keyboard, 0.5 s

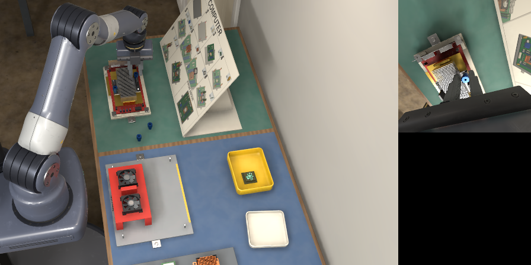R -126 1390 1273, 0 100 0, 99 0 10, 20. Base. Camera 2269, 5 80 60, 100 -6 0

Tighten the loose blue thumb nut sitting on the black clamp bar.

> a4 f1 s3 q58
